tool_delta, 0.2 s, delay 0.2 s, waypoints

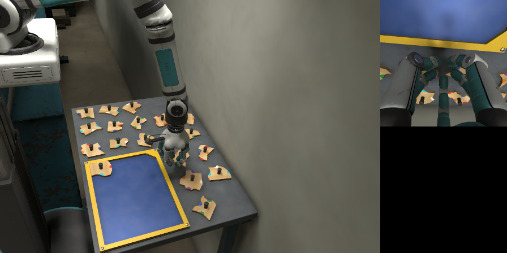R 7 835 861, -1 100 0, 47 0 88, 26, tips 0 -21 146, 20 -7 146, 12 17 146, -12 17 146, -20 -7 146. Base. Camera 1751, 5 62 79, 100 -9 0

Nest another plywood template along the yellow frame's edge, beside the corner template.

R447530500500499476501t500501500i499500500m500500500r500500500l500500500 B500500500
